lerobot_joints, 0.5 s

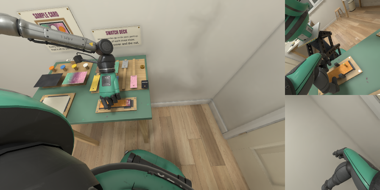R joints 52 40 -12 141 27 -74 118, 502 -129 1256, 63 78 -4, 78 -62 11, 96, tips 15 -12 123, 21 106 124, 4 106 125, -13 107 122, -28 104 102. L joints -34 119 21 118 -49 77 54, 308 282 846, 0 3 -100, 90 43 1, 25, tips 17 -19 107, 16 -74 107, 6 -44 74, -10 -41 65, -22 -40 59. Torso joints 208. Base. Head 23 47. Camera 144 31 1244, 50 27 -82, 38 -92 -7
{"right_j1.pos": 52.2, "right_j2.pos": 39.7, "right_j3.pos": -11.7, "right_j4.pos": 140.6, "right_j5.pos": 26.6, "right_j6.pos": -73.6, "right_j7.pos": 118.3, "right_grip.pos": 100, "right_thumb_x.pos": 14.9, "right_thumb_y.pos": -12.0, "right_thumb_z.pos": 123.1, "right_index_x.pos": 21.1, "right_index_y.pos": 105.7, "right_index_z.pos": 124.2, "right_middle_x.pos": 3.9, "right_middle_y.pos": 106.4, "right_middle_z.pos": 125.3, "right_ring_x.pos": -12.6, "right_ring_y.pos": 106.7, "right_ring_z.pos": 121.6, "right_little_x.pos": -28.1, "right_little_y.pos": 104.4, "right_little_z.pos": 102.2, "left_j1.pos": -33.6, "left_j2.pos": 118.9, "left_j3.pos": 20.6, "left_j4.pos": 118.1, "left_j5.pos": -48.7, "left_j6.pos": 77.5, "left_j7.pos": 54.5, "left_grip.pos": 26, "left_thumb_x.pos": 16.7, "left_thumb_y.pos": -19.2, "left_thumb_z.pos": 106.9, "left_index_x.pos": 16.4, "left_index_y.pos": -74.2, "left_index_z.pos": 107.2, "left_middle_x.pos": 6.0, "left_middle_y.pos": -43.7, "left_middle_z.pos": 74.0, "left_ring_x.pos": -10.0, "left_ring_y.pos": -40.6, "left_ring_z.pos": 65.4, "left_little_x.pos": -21.8, "left_little_y.pos": -39.6, "left_little_z.pos": 58.8, "t1.pos": 207.7, "forward.pos": 0.0, "left.pos": 0.0, "turn_left.pos": 0.0, "pan.pos": 22.7, "tilt.pos": 46.7}

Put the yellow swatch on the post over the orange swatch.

{"right_j1.pos": 52.2, "right_j2.pos": 39.8, "right_j3.pos": -11.6, "right_j4.pos": 140.6, "right_j5.pos": 26.7, "right_j6.pos": -73.6, "right_j7.pos": 118.3, "right_grip.pos": 100, "right_thumb_x.pos": 14.9, "right_thumb_y.pos": -12.0, "right_thumb_z.pos": 123.1, "right_index_x.pos": 21.1, "right_index_y.pos": 105.6, "right_index_z.pos": 124.2, "right_middle_x.pos": 3.9, "right_middle_y.pos": 106.3, "right_middle_z.pos": 125.3, "right_ring_x.pos": -12.6, "right_ring_y.pos": 106.7, "right_ring_z.pos": 121.6, "right_little_x.pos": -28.1, "right_little_y.pos": 104.3, "right_little_z.pos": 102.2, "left_j1.pos": -13.7, "left_j2.pos": 101.4, "left_j3.pos": 7.2, "left_j4.pos": 112.3, "left_j5.pos": -50.7, "left_j6.pos": 82.9, "left_j7.pos": 68.5, "left_grip.pos": 26, "left_thumb_x.pos": 16.7, "left_thumb_y.pos": -19.2, "left_thumb_z.pos": 107.0, "left_index_x.pos": 16.1, "left_index_y.pos": -74.2, "left_index_z.pos": 107.1, "left_middle_x.pos": 6.0, "left_middle_y.pos": -43.7, "left_middle_z.pos": 73.8, "left_ring_x.pos": -10.0, "left_ring_y.pos": -40.9, "left_ring_z.pos": 65.7, "left_little_x.pos": -21.7, "left_little_y.pos": -39.6, "left_little_z.pos": 58.7, "t1.pos": 207.5, "forward.pos": -0.1, "left.pos": -0.1, "turn_left.pos": 0.0, "pan.pos": 22.7, "tilt.pos": 46.7}
